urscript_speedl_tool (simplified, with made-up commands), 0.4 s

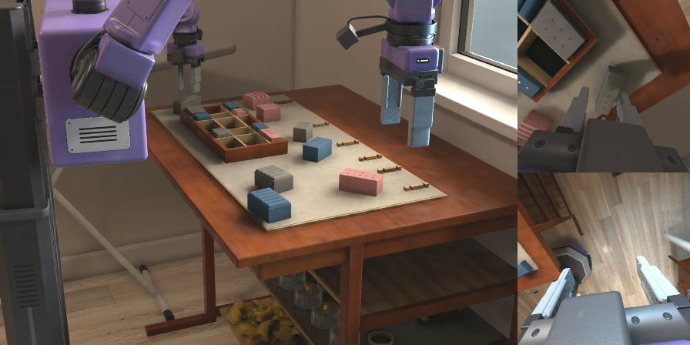R 206 361 1070, 0 100 0, 22 0 -98, 94. L -203 595 2118, 0 100 -1, -87 1 49, 44. Base. Camera 679, 0 37 93, 100 1 0

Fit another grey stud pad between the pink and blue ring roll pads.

right: speedl(in_tool([0.000, 0.000, 0.000, 0.00, 0.00, 0.00]), a=5)
right: rq_move(0)
left: speedl(in_tool([-0.015, 0.016, 0.012, 0.00, 0.00, 0.19]), a=5)
left: rq_move(135)
set_base([0.000, 0.000, 0.000])
